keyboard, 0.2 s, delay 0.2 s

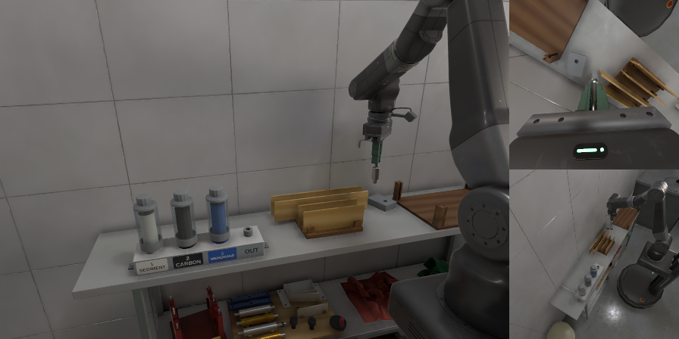R 378 313 923, 2 100 -1, -62 1 -79, 8. Base. Camera 500, -1 34 94, 100 3 0

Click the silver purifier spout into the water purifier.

> a22 r2 s12 q8 x8
